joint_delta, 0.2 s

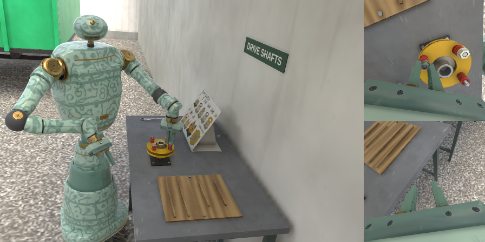R joints 45 55 -78 123 30 -78 -80, 456 -219 111, 70 4 -71, 6 -100 0, 33. L joints 55 14 -47 75 93 -133 -164, 528 135 134, 0 1 -100, -95 -30 0, 16. Torso joints 424. Base. Camera 1398 -995 890, -53 74 -40, 78 61 10

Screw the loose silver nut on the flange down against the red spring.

R500501500500500501500500 L501498499499501499493497 B500500500
